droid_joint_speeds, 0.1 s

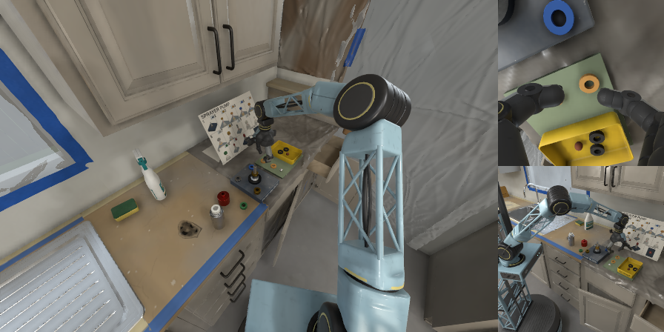R joints 2 45 36 83 -28 61 6, 776 267 985, -1 0 -100, 84 55 -1, 38, tips 0 -32 158, 30 121 160, 0 30 160, -30 124 158. Torso joints 485. Base. Head 10 44. Camera 21 218 1640, 71 12 -70, 17 -99 0

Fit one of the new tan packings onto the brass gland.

[-0.03, 0.11, -0.05, -0.14, 0.02, 0.03, 0.05, 0.75, 0.000, 0.000, 0.000, 0.000, 0.000, 0.000, 0.000, 0.000, 0.000, 0.000, 0.000, 0.000, 0.000, 0.000, 0.000, 0.00, 0.00, 0.00]
